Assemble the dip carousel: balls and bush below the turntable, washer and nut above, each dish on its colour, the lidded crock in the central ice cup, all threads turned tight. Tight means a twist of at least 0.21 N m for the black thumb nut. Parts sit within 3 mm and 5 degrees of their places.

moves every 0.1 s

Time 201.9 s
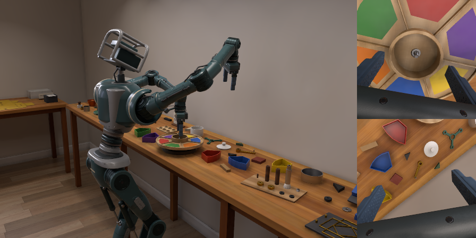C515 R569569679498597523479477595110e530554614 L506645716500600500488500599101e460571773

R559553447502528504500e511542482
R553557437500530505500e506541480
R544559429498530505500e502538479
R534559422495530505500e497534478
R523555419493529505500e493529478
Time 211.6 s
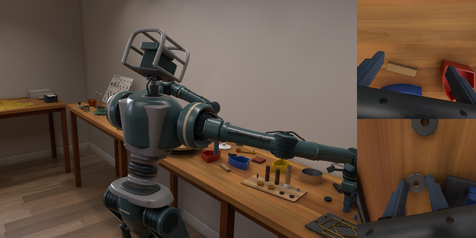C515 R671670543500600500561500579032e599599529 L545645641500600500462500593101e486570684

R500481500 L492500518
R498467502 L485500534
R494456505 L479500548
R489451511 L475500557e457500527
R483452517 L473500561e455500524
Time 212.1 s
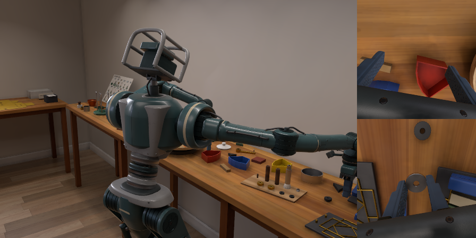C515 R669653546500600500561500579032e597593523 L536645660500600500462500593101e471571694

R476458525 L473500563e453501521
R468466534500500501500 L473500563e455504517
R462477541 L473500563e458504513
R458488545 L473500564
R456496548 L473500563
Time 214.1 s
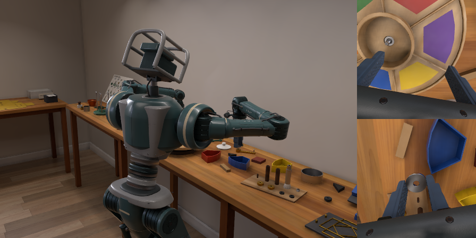C515 R575639640500600500562500579032e603593571 L503645730500600500462500593101e434578703

R454501550
R454501550
R455502548
R457504545
R465510537
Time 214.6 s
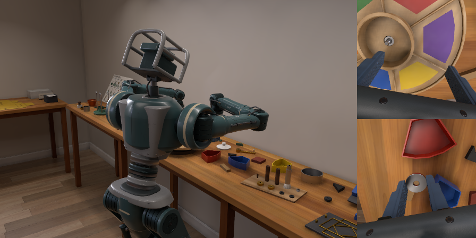C515 R550640665500600499562501579032e589594602 L503645731500600500462500593101e434578703

R479517523
R491517510
R498509503
hold
hold
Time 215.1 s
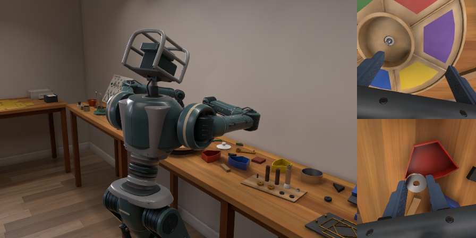C515 R544645671500600500562500579032e584596608 L503645731500600500462500593101e434578703

hold
hold
hold
R501500499
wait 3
B502502504
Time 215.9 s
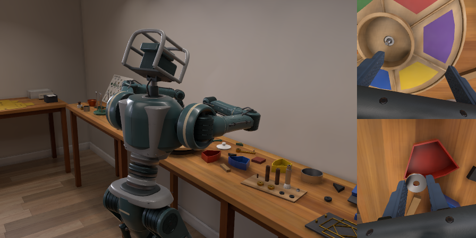C515 R544645671500600500562500579032e584596608 L503645731500600500462500593101e434578703

B507508514
B513517528
B519525541
B523530550
B525532554
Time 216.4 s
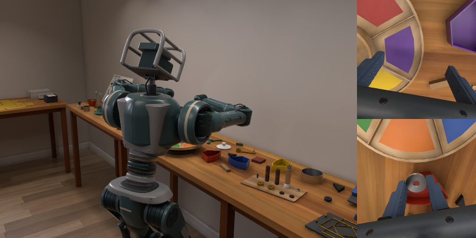C515 R530645690499600500552500585032e577596632 L483645745500600500452500588101e417578710

B524531552
B520526545
B515520534
B509511520
hold
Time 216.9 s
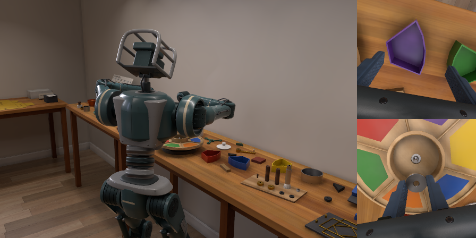C515 R509645713500600500539500592032e564596662 L455645760500600500440500580101e395578715

hold
hold
hold
hold
hold
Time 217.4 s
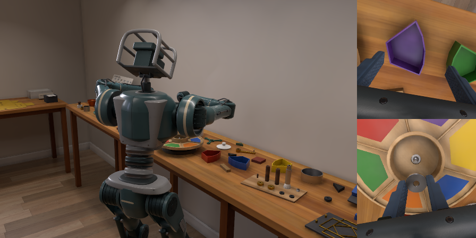C515 R510645712500600500539500592032e565596661 L455645759500600500440500580101e395578715

hold
R496500504
R492500508
R494500506
R498500502
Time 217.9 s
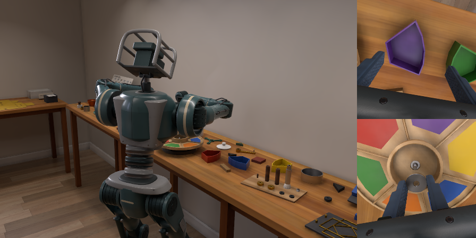C515 R508645714500600500539500592032e562596663 L455645759500600500440500580101e395578715

hold
hold
R494507504
R488514506500500499500
R491518505
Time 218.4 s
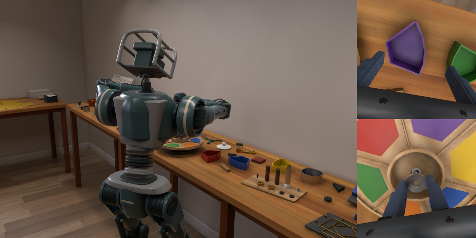C515 R504649716500600500539500592032e560597664 L455645759500600500440500580101e395578715

R496516502
R500510500
hold
hold
hold
R501506501
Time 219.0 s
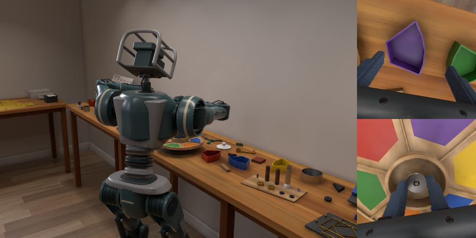C515 R504653716500600500539500592032e559599664 L455645759500600500440500580101e395578715

R501512501
R500510500
R500504500501500500510
R500501500500500500507
hold
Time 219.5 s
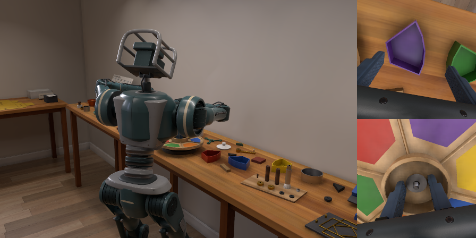C515 R504656716500600500539499592041e559601664 L455645759500600500440500580101e395578715

hold
hold
hold
R500487500
R501473499500500500507
R505461494
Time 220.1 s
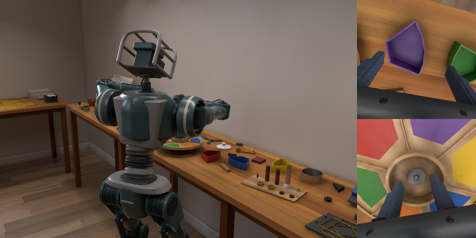C515 R505649716500600500539500592046e559598664 L455645759500600500440500580101e395578715

R512458486500501500500
R526468473500502500500
R539484460500503500500
R546495453500503500500
R547500450500503500500
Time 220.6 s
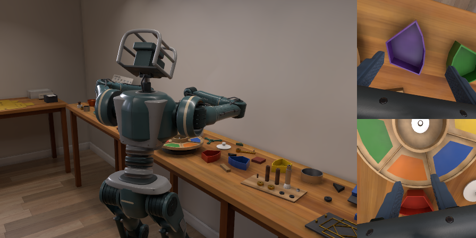C515 R523637698500600501543499590046e577593652 L455645759500600500440500580101e395578715

R547501450499503500500
R547502450499503500500
R548502450499503500500
R548502450499503501500
R548502449499503501500
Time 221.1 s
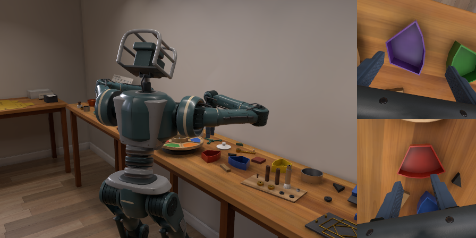C515 R546638675500600501548499588046e597594620 L455645759500600500440500580101e395578715

R547502450499503500500
R547501450499503500500
R547501450499503500500
R548502449500503500500
R547502450500503500500
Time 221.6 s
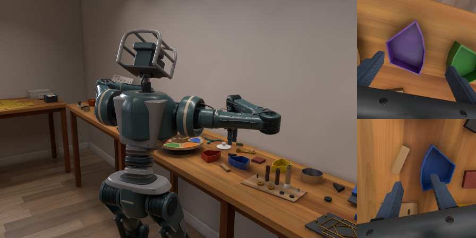C515 R574638647499600501553499585046e599591579 L455645759500600500440500580101e395578715

R546501451499504500500
R547501450499504500500
R547501450500503500500e470492450
R547501450500503500500e471496459
R546500451500503500500
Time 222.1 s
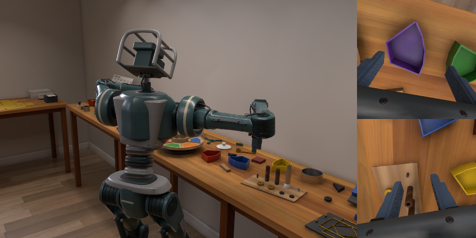C515 R600639621499600501558500581046e585586549 L455645759500600500440500580101e395577715

R546500451499503499500
R546501451499503499500
R547501451500503500500e487499488
R547501451500503500500e491500492
R546501452500503500500e496502496
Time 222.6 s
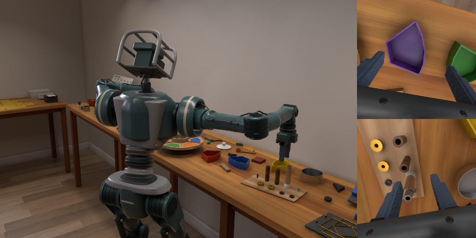C515 R623639598499600501562500578046e576584540 L455645759500600500440500580101e395578715

R547500452500503500500
R547501452500503499500
R547502452499503499500
R546503453499503500500e516503516
R542511458500502500500e518507519
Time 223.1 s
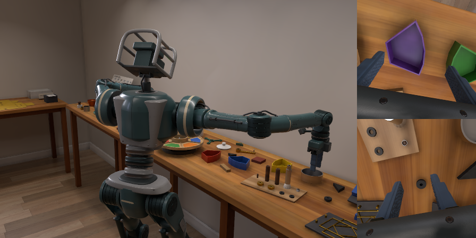C515 R651640570499600501567500574046e580584543 L455645759500600500440500580101e395577715

R536523465500502499500e518509520
R524534479
R512541492
R504539499
R502531501
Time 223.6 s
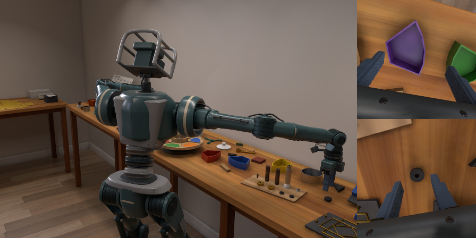C515 R659658562499600500568500573046e586588551 L455645759500600500440500580101e395577715

R501517501
hold
R500500501
hold
R500502500
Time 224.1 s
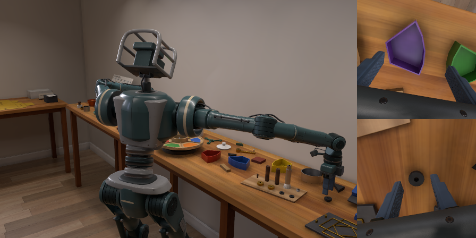C515 R660661562500600500568500573046e587589552 L455645759500600500440500580101e395577715

R502509498
R503516496
R502519497
R501518499
R501511500
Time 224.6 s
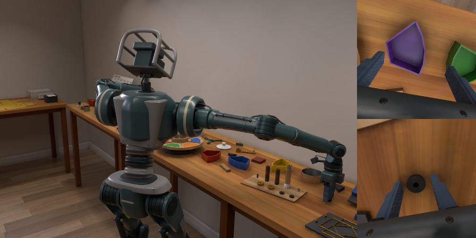C515 R660669561499600500568500573046e589590556 L455645759500600500440500580101e395577715

R500504500
hold
hold
R500500500499500500460
R500500500499500500460
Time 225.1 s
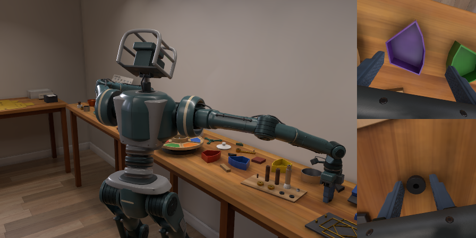C515 R660670561500600500568500573038e590590556 L455645759500600500440500580101e395577715

R500500500500500500460
R500500500500500500466
hold
hold
R500498500
R500487500
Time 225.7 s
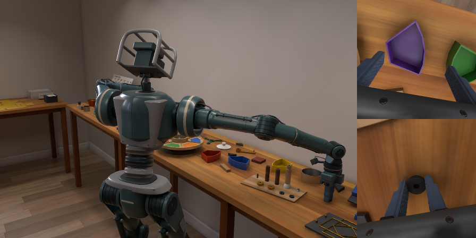C515 R660669561500600500568500573028e590590556 L455645759500600500440500580101e395577715

R498473501
R495459504501498500500e488495483
R491451508501496500500e486494482
R484450516500492500500e484491481
R476454524499487500500e485490482
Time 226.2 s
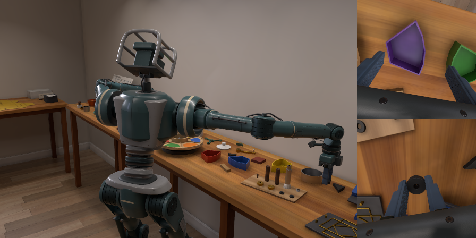C515 R658651564500600501565499576028e584587548 L455645759500600500440500580101e395577715

R468464534500482500500e483493482
R461475541500479501500e485496485
R456487547500476501500e486498487
R453496550500474501500e490499491
R451501552501473501500e495499496
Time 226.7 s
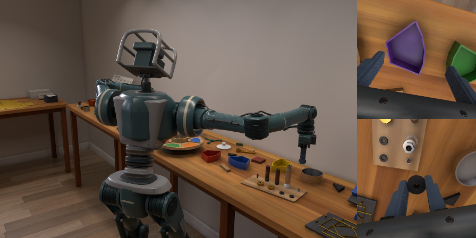C515 R636636586501600499529500596028e576584540 L455645759500600500440500580101e395577715

R450503553501473501500e500501500
R450503553500473501500e506502505
R451503553500473501500e512501511
R451504553500473501500e517504516
R451504553500473501500e522504523
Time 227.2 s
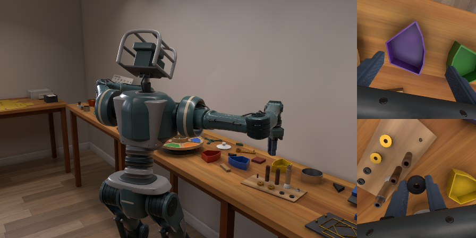C515 R609638612501600499481501598028e580585543 L455645759500600500440500580101e395578715

R450503553500473501500e526505529
R450503553500474501500e530508538
R451503553501474501500
R452503553500473501500
R451503552500473501500
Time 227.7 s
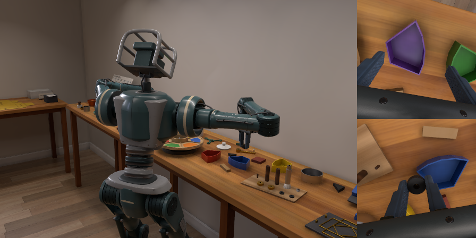C515 R582639639501600499437501578028e594589566 L455645759500600500440500580101e395577715

R451502552500474500500
R452503552500474500500
R452503552500474501500
R451502552500473501500e499507579
R452502552501474500500e490505577
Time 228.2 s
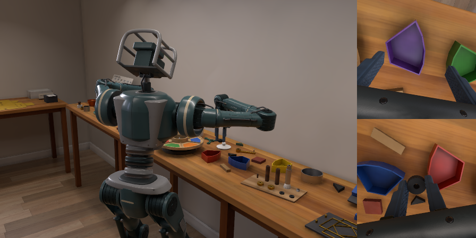C515 R556641666500600499408501539028e600594607 L455645759500600500440500580101e395578715

R452502552501474500500e482503575
R451503551500473501500
R451502552500473500500
R451502552501474500500
R452502552501474500500
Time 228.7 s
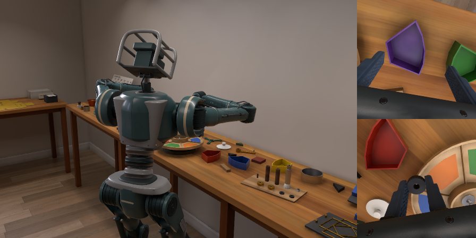C515 R532642690501600499400501496028e584596643 L455645759500600500440500580101e395578715

R453502551500474501500
R454502550500475501500
R457503546501477501500
R468507535501482500500
R480510523501488500500
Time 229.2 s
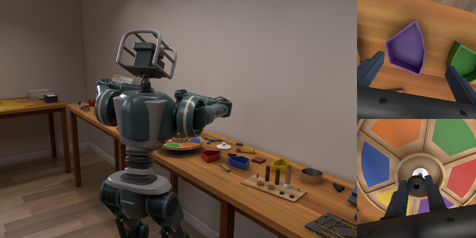C515 R507643714500600499412500453028e559595665 L455645759500600500440500580101e395578715

R492508512501494500500
hold
hold
hold
R500500500
R500501499
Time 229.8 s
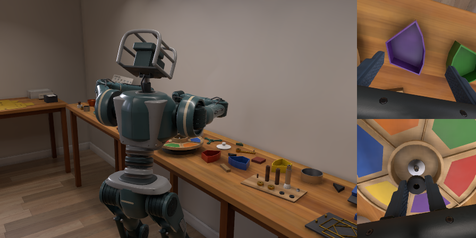C515 R503646719501600500416501446028e556596666 L455645759500600500440500580101e395578715

R502508494500500501500
R504515490
R503518493
R501517498
R500511500
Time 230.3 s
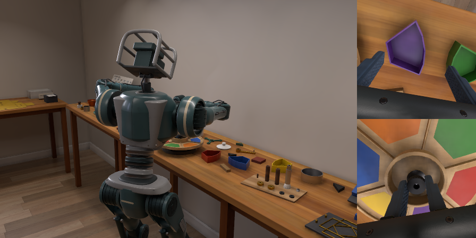C515 R504652716500600500416500446028e559599664 L455645759500600500440500580101e395578715

hold
hold
hold
R500502500500525500500
R500502500500549500500
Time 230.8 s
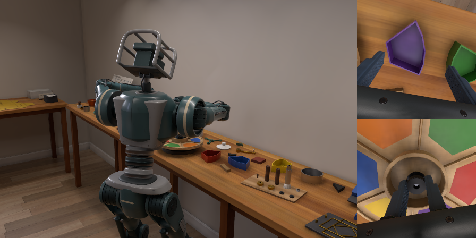C515 R504653716500600500409500458028e559600664 L455645759500600500440500580101e395578715

R499502500500560500500
R499502500500560500500
R499502500500561500500
R499502500500561499500
R499502501500561499500
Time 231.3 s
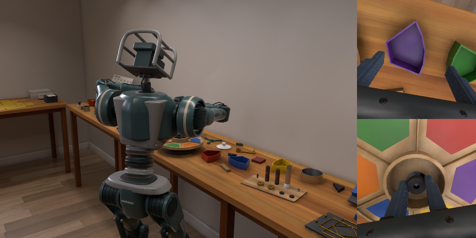C515 R504653716500600500428500569028e559602664 L455645759500600500440500580101e395578715

R499502501500560499500e496510500
R499502501500561500500
R499502501500561500500
R499502501500561500500
R499502501500561500500
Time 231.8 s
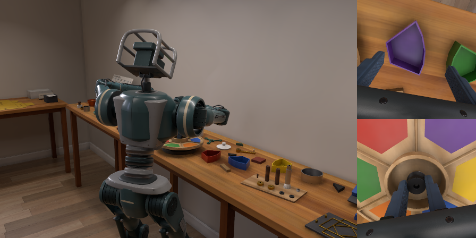C515 R504653716499600500529500596028e558606664 L455645759500600500440500580101e395577715

R499502501500561499500
R499502501500561499500
R500502501500561500500
R500502501500561500500
R500502501500561499500
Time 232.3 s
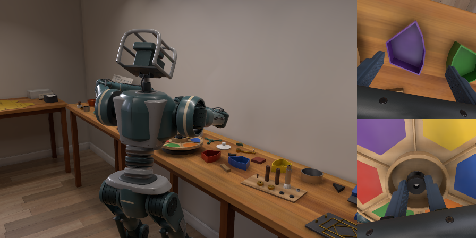C515 R504653716499600499598501518028e557609663 L455645759500600500440500580101e395577715

R500502501500561499500e499502500
R500502501500561499500
R500502501500561499500
R500502501500561499500e498503500
R501502501500561499500e501497500
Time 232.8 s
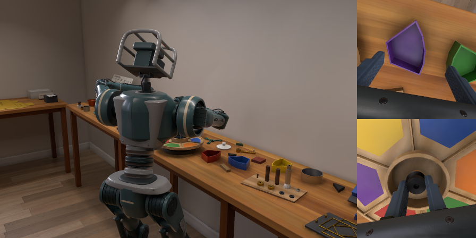C515 R504653716499600500560501420028e556611663 L455645759500600500440500580101e395577715

R501502501500561499500
R501502500500561499500
R500502500499561499500
R500502500499557499500
R500502500499537499500
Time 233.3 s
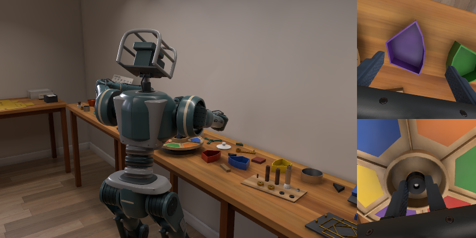C515 R504653716499600500462500408028e556613663 L455645759500600500440500580101e395577715

R500502500499515500500
hold
hold
R500502500500500500510
R500502500500500500509
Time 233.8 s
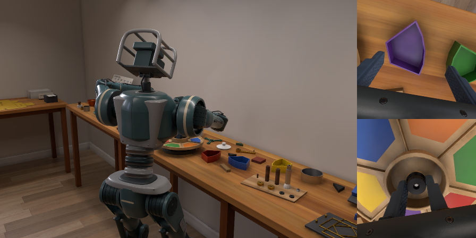C515 R504654716500600500457500410030e555613663 L455645759500600500440500580101e395577715

hold
hold
R500499500500496500500
R500499500500475500500
R500500500500453500500
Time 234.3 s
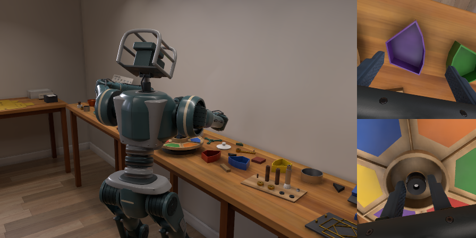C515 R504654716500600500480500402037e556613663 L455645759500600500440500580101e395577715

R500500500500442500500
R500500500499439500500
R500500501499438500500
R500500500500438501500
R500499500500439501500
